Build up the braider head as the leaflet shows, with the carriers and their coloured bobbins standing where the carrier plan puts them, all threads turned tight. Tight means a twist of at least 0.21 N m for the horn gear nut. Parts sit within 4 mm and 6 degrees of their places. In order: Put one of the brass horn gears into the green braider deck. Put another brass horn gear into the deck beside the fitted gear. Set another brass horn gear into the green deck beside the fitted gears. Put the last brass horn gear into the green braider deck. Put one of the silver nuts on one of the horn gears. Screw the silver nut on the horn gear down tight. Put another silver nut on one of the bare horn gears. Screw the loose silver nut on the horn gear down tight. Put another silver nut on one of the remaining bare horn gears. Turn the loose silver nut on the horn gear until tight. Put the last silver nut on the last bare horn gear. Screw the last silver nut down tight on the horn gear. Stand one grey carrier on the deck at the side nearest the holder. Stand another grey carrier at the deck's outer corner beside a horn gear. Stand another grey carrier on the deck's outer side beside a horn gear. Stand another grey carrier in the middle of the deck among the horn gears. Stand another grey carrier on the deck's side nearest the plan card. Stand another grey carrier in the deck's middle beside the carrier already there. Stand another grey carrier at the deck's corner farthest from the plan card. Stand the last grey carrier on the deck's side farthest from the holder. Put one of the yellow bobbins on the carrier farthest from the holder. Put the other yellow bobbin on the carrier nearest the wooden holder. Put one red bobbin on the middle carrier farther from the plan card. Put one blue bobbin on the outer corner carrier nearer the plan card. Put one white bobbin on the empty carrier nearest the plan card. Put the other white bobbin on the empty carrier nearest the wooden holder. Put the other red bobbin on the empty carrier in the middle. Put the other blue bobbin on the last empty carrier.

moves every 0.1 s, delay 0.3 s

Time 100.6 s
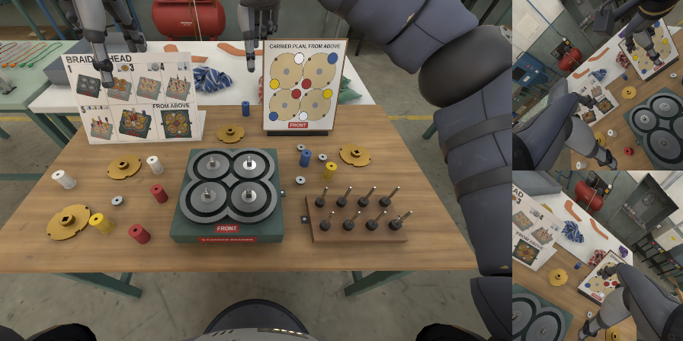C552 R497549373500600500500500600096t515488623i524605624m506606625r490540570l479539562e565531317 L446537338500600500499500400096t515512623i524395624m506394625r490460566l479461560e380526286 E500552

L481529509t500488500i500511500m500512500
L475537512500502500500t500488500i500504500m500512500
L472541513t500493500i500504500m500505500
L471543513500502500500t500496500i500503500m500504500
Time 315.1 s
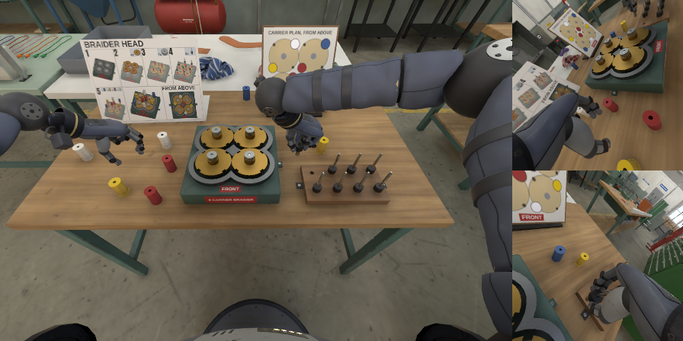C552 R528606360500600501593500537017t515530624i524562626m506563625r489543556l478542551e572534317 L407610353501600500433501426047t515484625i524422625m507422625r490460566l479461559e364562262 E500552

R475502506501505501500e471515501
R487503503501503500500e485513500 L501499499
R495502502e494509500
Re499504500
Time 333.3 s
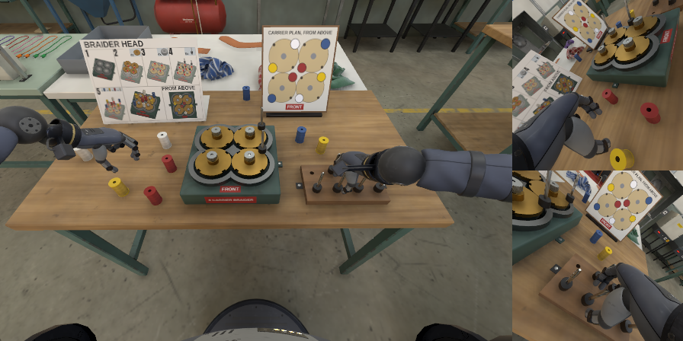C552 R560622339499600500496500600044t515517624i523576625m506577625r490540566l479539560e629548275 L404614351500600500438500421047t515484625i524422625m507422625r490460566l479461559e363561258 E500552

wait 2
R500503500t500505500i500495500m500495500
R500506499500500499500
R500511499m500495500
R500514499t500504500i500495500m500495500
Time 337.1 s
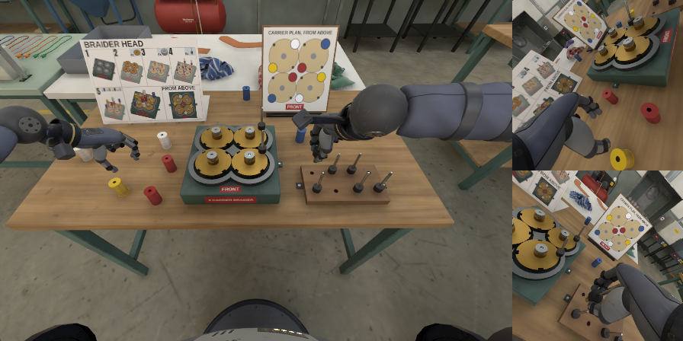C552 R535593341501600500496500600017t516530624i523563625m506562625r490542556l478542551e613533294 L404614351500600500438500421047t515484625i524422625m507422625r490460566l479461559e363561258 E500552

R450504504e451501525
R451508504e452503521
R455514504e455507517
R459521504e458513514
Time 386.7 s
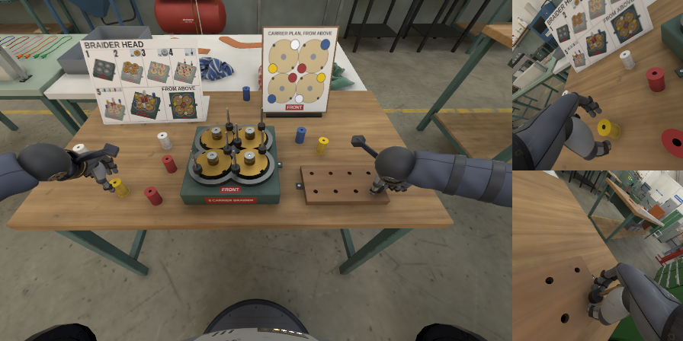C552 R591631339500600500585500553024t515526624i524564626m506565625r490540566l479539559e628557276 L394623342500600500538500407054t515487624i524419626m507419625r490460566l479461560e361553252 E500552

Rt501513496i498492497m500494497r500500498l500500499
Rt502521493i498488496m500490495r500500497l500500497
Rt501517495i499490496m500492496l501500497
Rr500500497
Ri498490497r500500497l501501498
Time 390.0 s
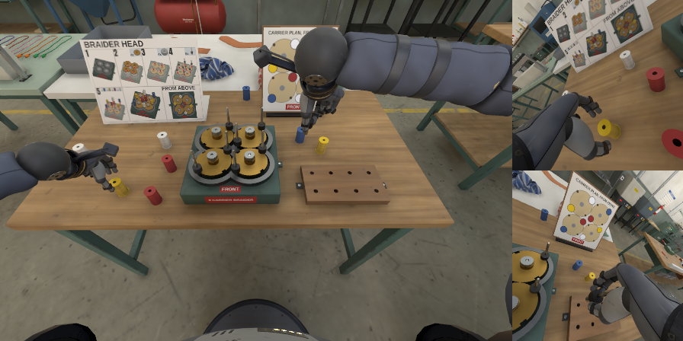C552 R528581355500600500545500589017t515529624i525561625m505562625r490543556l478541551e594535309 L394622342500600500538500407054t515487624i524419626m507419625r490460566l479461560e361552252 E500552

R449499512501492501500e456500511
R449499513501492500500e456501508
R449499513501491500500e456500505
R449499513501491500500
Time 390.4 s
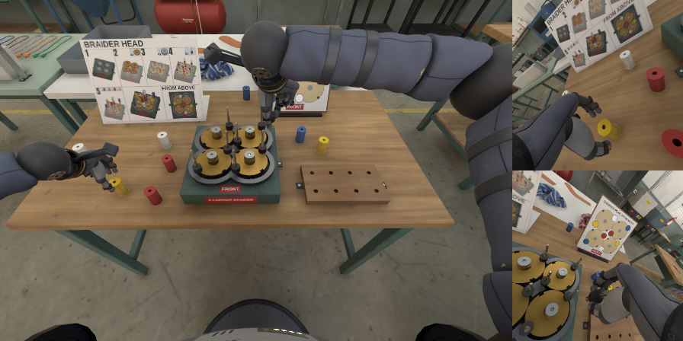C552 R502581361500600500532500595017t515529624i525561625m505562625r490543556l478541551e570534317 L394622342500600500538500407054t515487624i524419626m507419625r490460566l479461560e361552252 E500552

R450500513501492501500
R452504512501492501500
R458512511501492500500t504522492i497487495m501490496
R466522510501492500500
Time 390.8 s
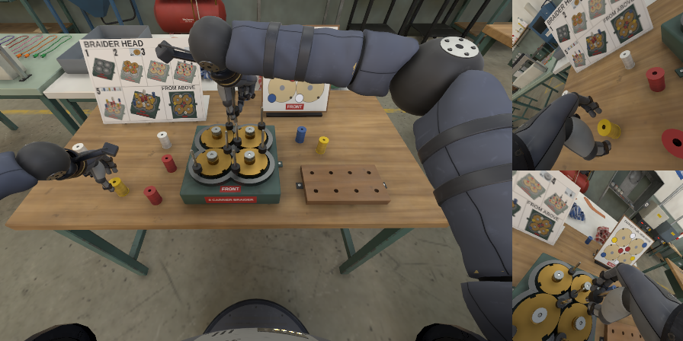C552 R482581366501600500521500598017t515529624i525561625m505562625r490543556l478541551e555535319 L394622342500600500538500407054t515487624i524419626m507419625r490460566l479461560e361552252 E500552

R475534508501491501500e481517498
R483542505501491501500e488523500
R489541504500493501500e493530500
R493536503500495500500e495529499 Le501502499
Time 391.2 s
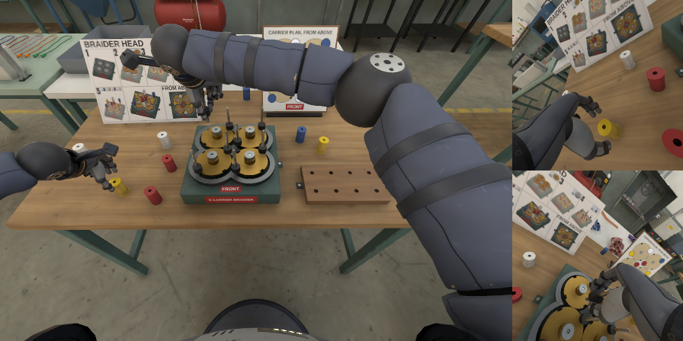C552 R463586371501600500509500600017t516529624i525561625m506562625r490543556l478541551e537540317 L394622342500600500538500407054t515487624i524419626m507419625r490460566l479461560e362552252 E500552

R496524502501497500500
R497513500
hold
R501501500
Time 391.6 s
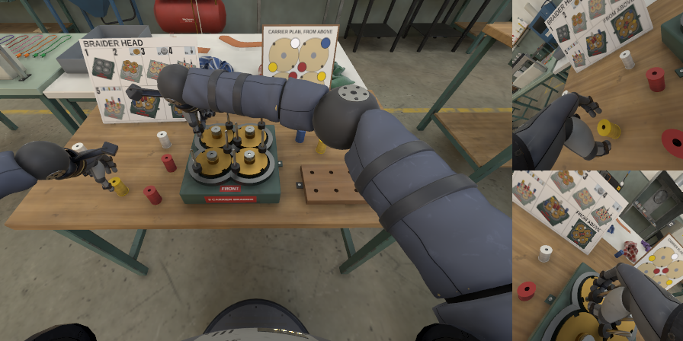C552 R457603373501600500498500600017t516529624i525561625m507562625r490543556l478541551e533551317 L394622342500600500538500407054t515487624i524419626m507419625r490460566l479461560e361552252 E500552

hold
hold
R500499500499499500500
R500500500
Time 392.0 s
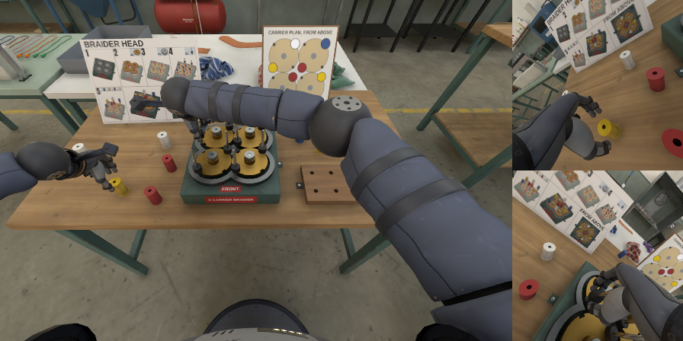C552 R456607373500600501497499600017t516529624i525561625m507562625r490543556l478541551e532553317 L394622342500600500538500407054t515487624i524419626m507419625r490460566l479461560e361553252 E500552

R500502500498500499500
R500503501497500498500
R500504501497500499500
R501505501498500499500
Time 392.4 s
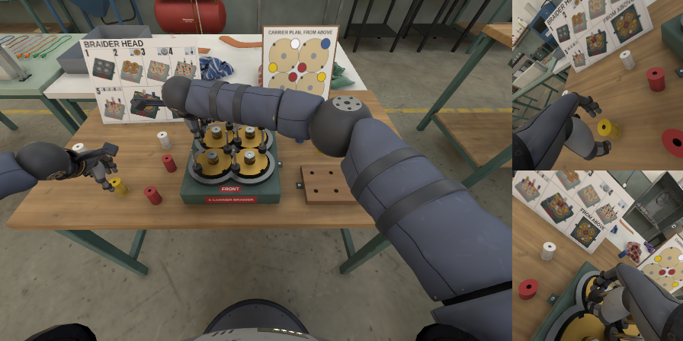C552 R456607373500600500496500600017t516529624i525561625m507562625r490543556l478541551e532554317 L394622342500600500538500407054t515487624i524419626m507419625r490460566l479461560e361553252 E500552

R501505501
R502505502
R502505501
R501506501
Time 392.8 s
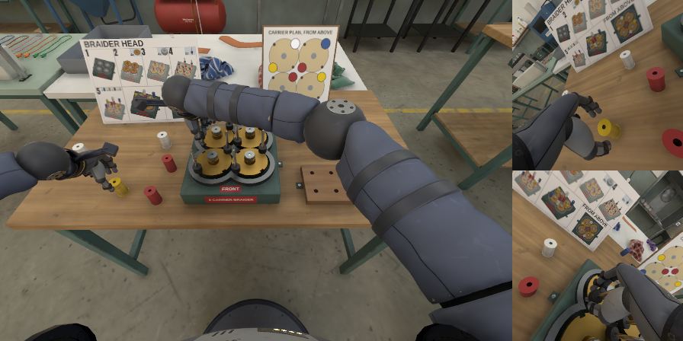C552 R456610374502600496496504600017t516529624i525561625m507562625r490543556l478541551e530555316 L394622342500600500538500407054t515487624i524419626m507419625r490460566l479461560e361553252 E500552

R501508500
R501510499
R501509500
R500506500
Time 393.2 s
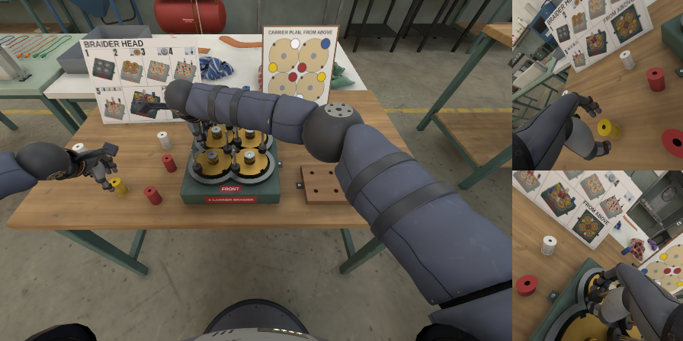C552 R457612374502600496496505600017t516529624i525561625m507562625r490543556l478541551e530556316 L394622342500600500538500407054t515487624i524419626m507419625r490460566l479461560e361553252 E500552

hold
hold
hold
R500502500t501512497i498493498m500495498 L500504500t500494500i500505500m500505500
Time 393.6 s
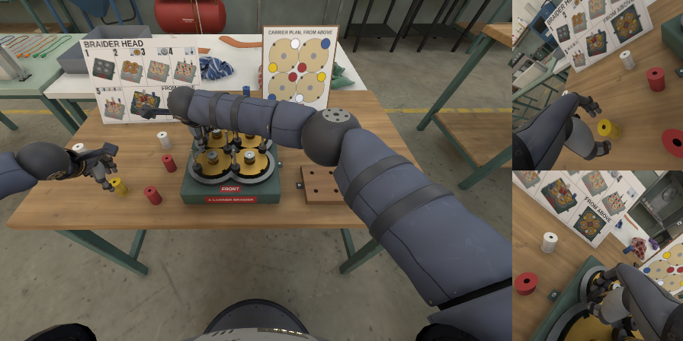C552 R457616374502600496496504600017t516529624i525561625m507562625r490543556l478541551e530558315 L394622342500600500538500407054t515487624i524419626m507419625r490460566l479461560e361553252 E500552

Rt500501500i500500501m500499500 L500508500
Rt500499500i500502500m500502500 L500512500t500494500i500505500m500505500
R500501500t500498500i500503500m500503500 L500515500t500496500i500506500m500505500
R500498500t500498500i500505500m500504500 L500513501t500496500i500506500m500505500
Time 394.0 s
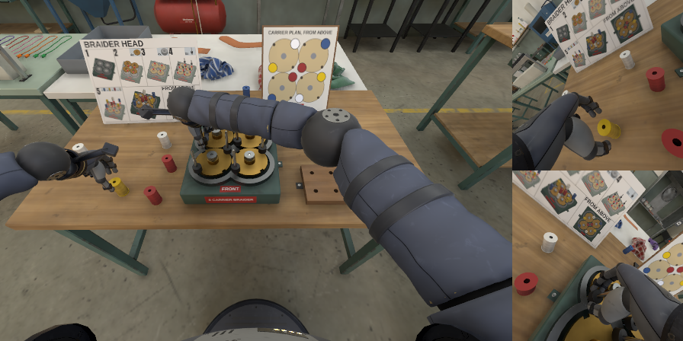C552 R457616374502600496496504600018t516529624i525561625m507562625r490543556l478541551e530558316 L394623342500600500538500407052t515487624i524420626m507419625r490460566l479461560e361553253 E500552

R501492500t500493500i500511500m500509500r500499502l500499501 L500509500i500506500m500505500
R501480500t500485500i500518500m500516500r501497503l501498505 L500504499t500496500i500506500m500505500
R501468499t500488500r500498506l500499504 L500501499t500496500i500506500m500505500
R503460500r500499504l500499503e503476503 L500500500t500496500i500506500m500505500
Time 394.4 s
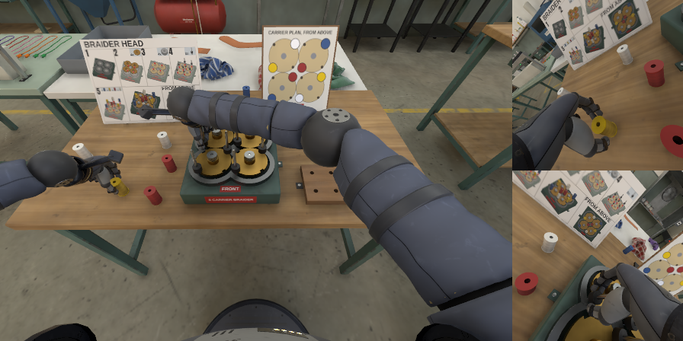C552 R457615374502600496496504600023t515526624i524563625m507565625r490543556l478541551e530558315 L394628342500600500538500407038t515480624i524427626m506426625r490460566l479461560e362554254 E500552

R508457501i499503500r500500503l500499505 Lt500499500i500501500m500505500
R519463503r500500502l501499504 Lt500501500m500505500
R531473504r500500502l501500504 Lm500505500
R542484506r500500502 Lt500492499i499506499m500502499
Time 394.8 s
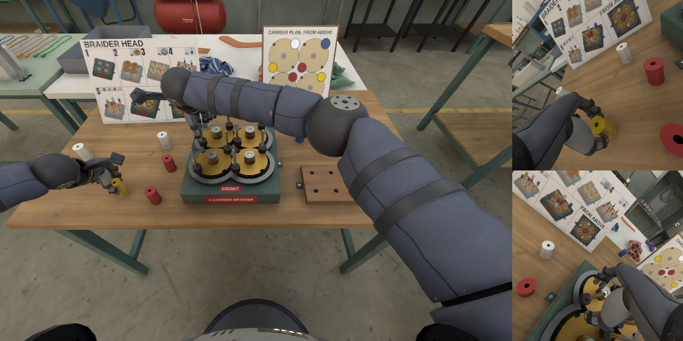C552 R458603374502600496496504600052t515513624i524581625m507580625r490540561l478540555e531551316 L394629342500600500538500407029t515477625i524433626m506432625r490460566l479461560e362554254 E500552

R550491507500500501500r500500502e550496506 Lt501481495i499510497m500505497r500500497l500500498
R554495507r500500502e553497503 Lt502478494i499511497m499506497
R555496507r500500502e551496499 L501499500t502480495r500500497l501500497
R554496507500500500500 L502496500i498512497m499508497r500500497l501499497
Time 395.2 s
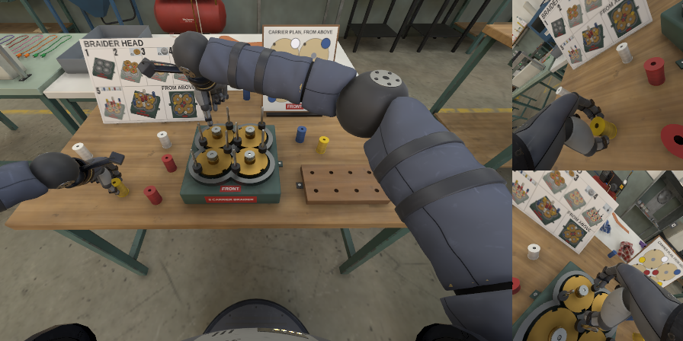C552 R470590376502600496496504600054t515512624i523582625m507581625r490540564l479539559e544545319 L394629342500600500538500407028t515478625i524434626m507436626r490460566l479461560e362554254 E500552

R554496507501500500500 L503489501t502481495r500500497
R554500506 L507479504500501500500t502480495r500500497l500500498
R553504507500500500500 L512470506500503500500r500500497l500500498
R551510507e540506486 L519462509500504500500t503479494i498513496m500509497l500500498
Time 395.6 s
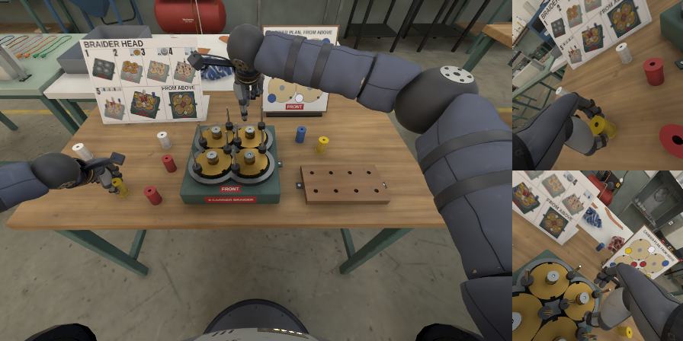C552 R494588379501600497496503600054t515512624i523582625m507581625r490540566l479539560e567544319 L394629342500600500538499407025t515475624i525434626m506436625r490460563l479461557e362554254 E500552

R549517506500500500500e537508486 L522457512500505500500r500499497l500499498e502492514
R546525506501500500500e534513485 L524455513500506500500t503478494l500499498
R544531506501500501500e531515484 L524454512500506500500m500509496
R543533505 L525454512500505500500t503477493i498514496r499499499l500499498
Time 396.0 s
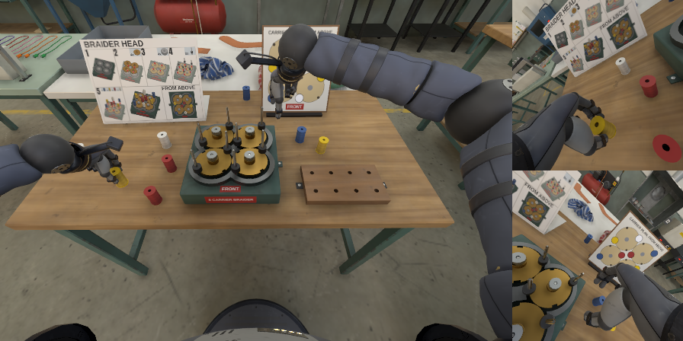C552 R520591382501600498496502600054t515512624i523582625m507581625r490540566l479539560e590547312 L400614345500600500533500406025t514475624i524435626m506436625r491460559l479460554e362551257 E500552

R543533505 L525454513500505500500t503476493r499499499
R542533506501500500500 L526459514500505500500m499510496l500499499
R541533506 L529465515500506500500i497514495r500499499e513486529
R534529504 L534474518500506500500t504475492r500498499e516485532
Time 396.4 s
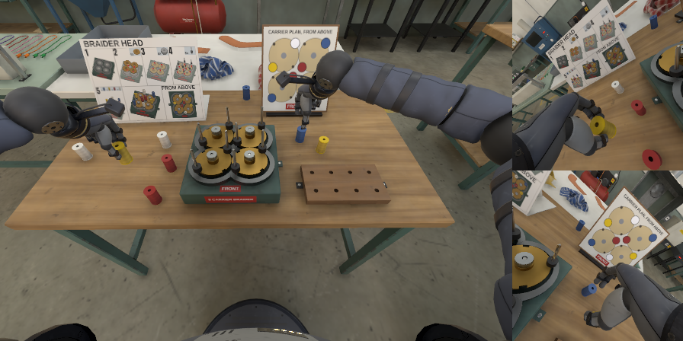C552 R537602384500600499496501600054t515512624i523582625m507581625r490540566l479539560e599552307 L410596350500600500526500403025t515475624i524435626m506436625r490459557l479459552e364549263 E500552

R526524503 L539484520500505500500t504474492i497515495
R516517502 L543495522500505500500
R508510501 L545501524500506500500
L546506524500506500500
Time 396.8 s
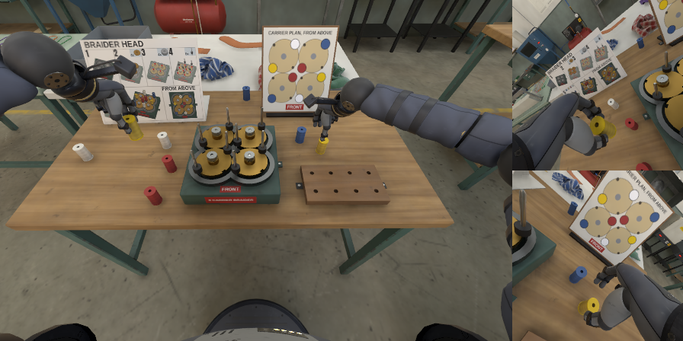C552 R554617387500600499496501600054t515512624i523581625m507581625r490540566l479539560e607559301 L423581357500600500518500402025t515476624i524435626m506436625r490458556l478458551e369544276 E500552

L545507522501505500500
L539507518501504500500
L530507515501503500500e521498519
L518506509500502499500e513499511
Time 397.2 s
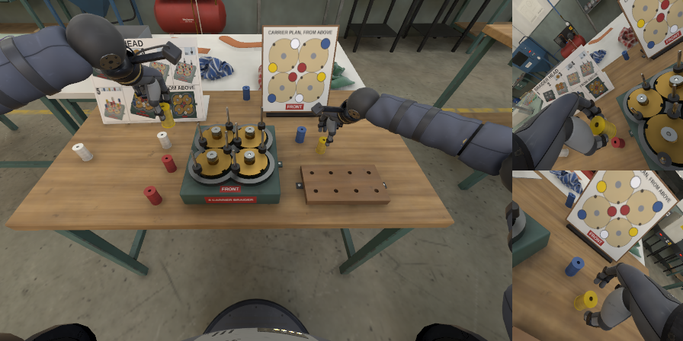C552 R559622387500600499496501600054t515512624i523581625m507581625r490540566l479539560e608561299 L442581367500600499509499400025t515475624i524435626m506436625r490457556l478458551e381542292 E500552

L509503504
L503502501
hold
R500500500
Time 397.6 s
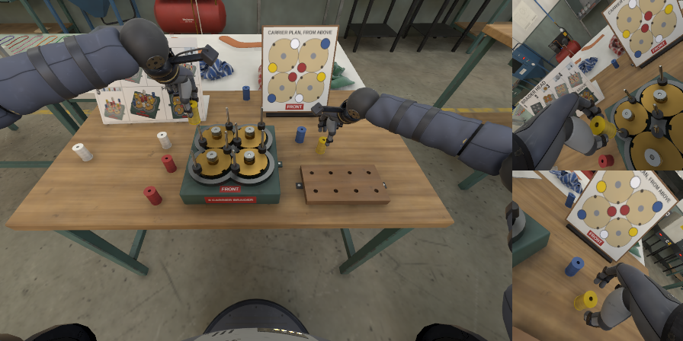C552 R559622387500600499496501600054t515512624i523581625m507581625r490540566l479539560e608561299 L456584374500600500504500400025t515475624i524435626m506436625r490457556l478458551e391542302 E500552

hold
hold
R500500500
L499500500
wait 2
Lt502474492
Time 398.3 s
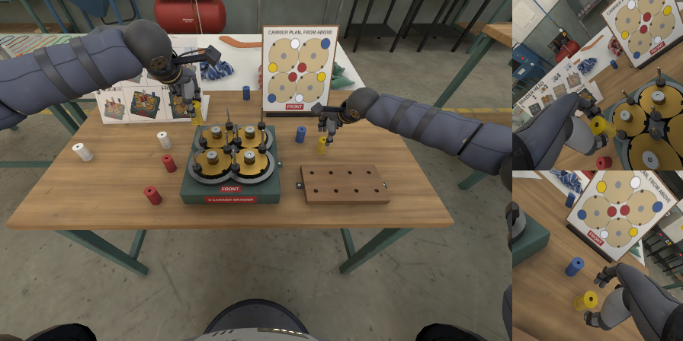C552 R559622387500600499496501600054t515512624i523581625m507581625r490540566l479539560e608561299 L457584374500600500504500400025t515475624i524435626m506436625r490457556l478458551e392543302 E500552

hold
hold
L499500500
L499501500501500499500
L499504500501500498500
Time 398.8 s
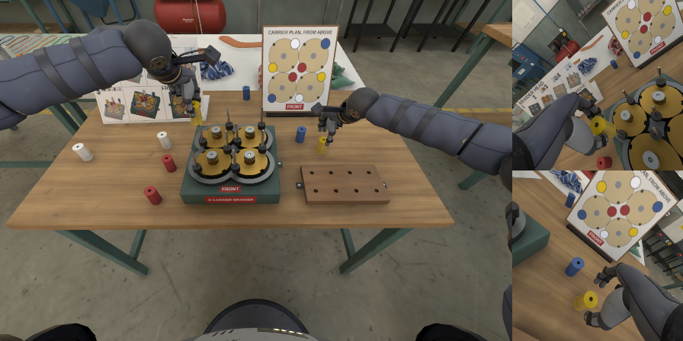C552 R559622387500600499496501600054t515512624i523581625m507581625r490540566l479539560e608561299 L457584374500600500504500400025t514475624i524435626m506436625r490457556l478458551e391543302 E500552

L499507499501500498500
L499510500
L499514500
L500520500
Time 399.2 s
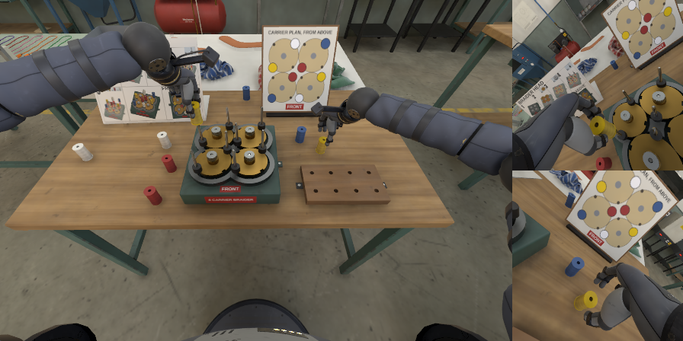C552 R559622387500600499496501600054t515512624i523581625m507581625r490540566l479539560e608561299 L456585374502600500504500400025t514475624i524435626m506436625r490457556l478458551e391543302 E500552

L500526500
L500527500
L500525500
L500518500e500505500
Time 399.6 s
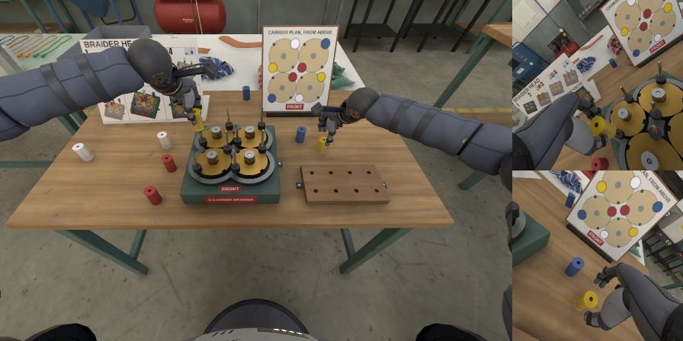C552 R559622387500600499496501600054t515512624i523581625m507581625r490540566l479539560e608561300 L456592374503600501504501400025t514475624i524435626m506436625r490457556l478458551e390547301 E500552

L500509500
L500502500
hold
hold
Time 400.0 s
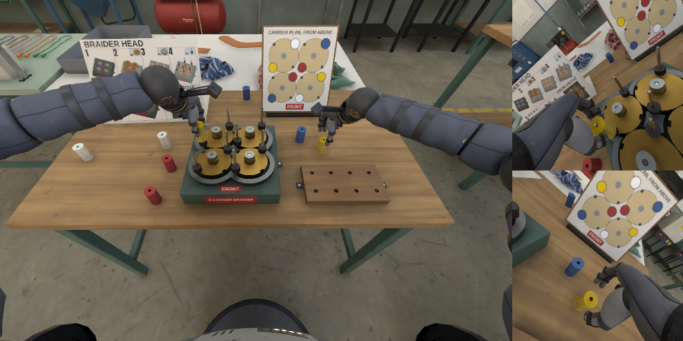C552 R559622387500600499496501600054t515512624i523581625m507581625r490540566l479539560e608561299 L456602374503600501504501400025t514475624i524435626m506436625r490457556l478458551e390551301 E500552

R500502499501500501500t500504500i500496500m500496500 L500500500t503480494i498512496m500507497
R500506498t500505500i500495500m500495500 Lt501493499i499504499m500503499
R500511497i500495500 Lt500501500i500499500m500499500
R500515498t500504500i500495500m500495500 Lt500502500i500498500m500498500
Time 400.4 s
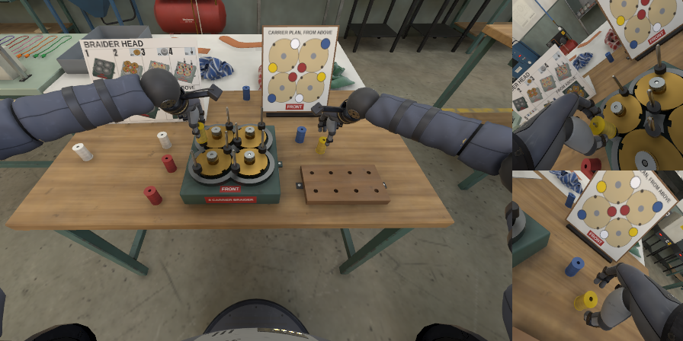C552 R559622387500600500496500600054t515512624i523581625m507581625r490540566l479539560e608561299 L456603374503600501504501400025t514475624i524435626m506436625r490457556l478458551e390551301 E500552

R500514500t500504500i500495500m500495500 L500498500t500503500i500497500m500497500
R500511500t499504500i500495500m500495500 L500494499t500504500i500496500m500496500
R500506500t499504500i500495500m500495500 L499487498t500510500i500488500m500487500r500502504l500502504
Rt500504500i500495500m500495500 L497480496i500487500m500486500r500501503l500501503
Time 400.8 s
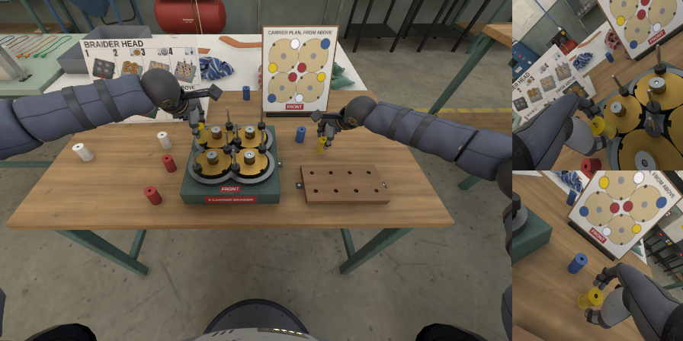C552 R559627387499600500496500600042t516517624i523575625m507575625r490540566l479539560e609563299 L456603374503600501504501400029t514478624i524433626m506434625r490457556l478458551e390551301 E500552

Rt500505500i500495500m500495500 L492476490500498500500t501506500r500502507l501502506
Rt500505500i500495500m500495500 L485475482500497500500m501495500r500501504
Rt500502500i500495500m500495500 L476477473499495500500r500500504l500500503
Rt500506499i500498499m499498499 L470481466499494500500r500500502l500500502
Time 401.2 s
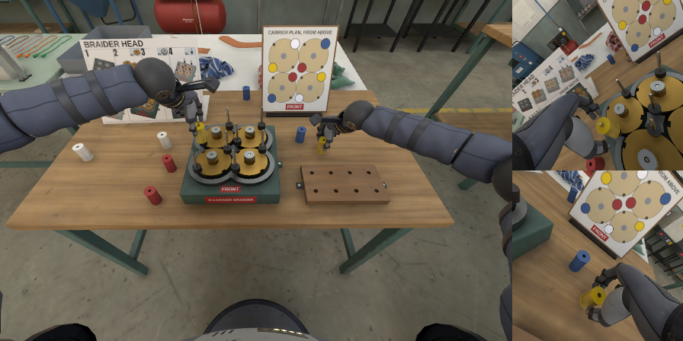C552 R559630387499600500496500600030t515523625i523568625m507568625r490540566l479539560e608565299 L454595372502600501505501400052t514487625i523420626m506420625r490458560l478460554e388548300 E500552

Rt501516496i499494498m499494497r500500497l500500498 L469490463500493501500r500500502l500500502e474493469
Rt503526492i499490497m499491496 L469498464500493501500
Rt503526492i498488497m500489496r500500497l501500497 L472511467499493501500r500500502
Rt503526492i498486496m500488495r500500497l501501497 L475525470498492501500r500501501
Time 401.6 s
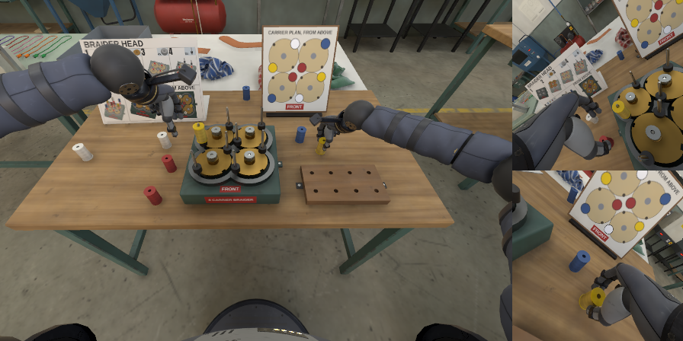C552 R559630387499600500496500600027t515524625i524567625m506566625r490540566l479539559e608565299 L443587359502600502514501401054t515488625i523418626m507419625r490459564l478460558e377545288 E500552

Rm500487495r500500497 L478536474499492501500r500501501
R500499500t502525492r500500497l500500498 L480542478499493500500
R499495499r500500497l500500498 L481545479499493500500
R498489499 L483544480500493501500
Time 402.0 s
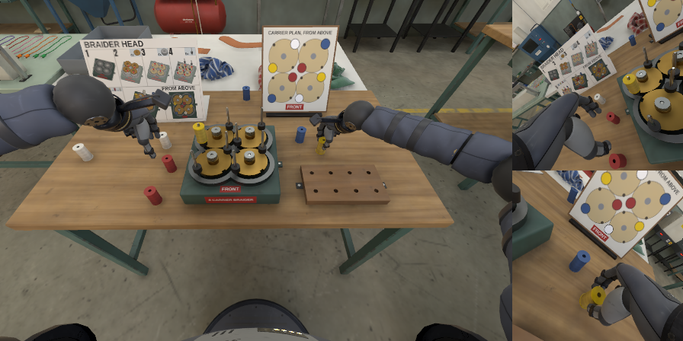C552 R559630387499600500496500600025t515526624i524567625m506566625r490540562l479540556e608565299 L432595347501600501524501403054t515488625i523418626m507419625r490459566l478461559e371547278 E500552

R494479497r500501497l500501498e501488502 L486538483500495501500
R489468495 L489531487499496501500
R483459494 L493521492
R480454492r499501499l500501498 L497512496500499500500
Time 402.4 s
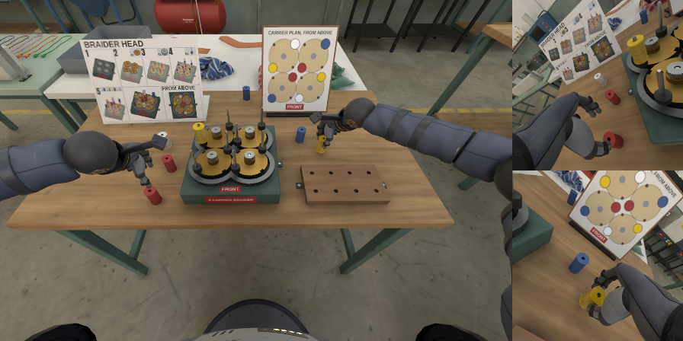C552 R558626386499600500496500600025t515526624i524566625m507565625r490540559l479540554e608564299 L424614338500600501534501406054t515488625i523418626m507419625r490460566l478461559e366554269 E500552

R478452491 L499504498
R477451491e494476507 L500501499
R477451491r500501499 Le500498501
R477452491
